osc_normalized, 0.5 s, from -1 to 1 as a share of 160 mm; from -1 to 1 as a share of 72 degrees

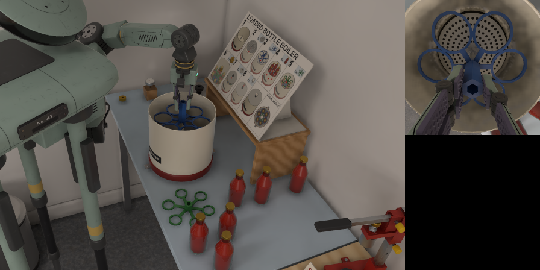R 548 -121 998, 0 0 -100, 50 -87 0, 24. Base. Camera -390 -830 1810, 65 43 -63, 59 -81 6

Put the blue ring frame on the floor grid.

[0.002, 0.000, -0.413, 0.000, 0.000, 0.000, 0.75, 0.000, 0.000, 0.000]
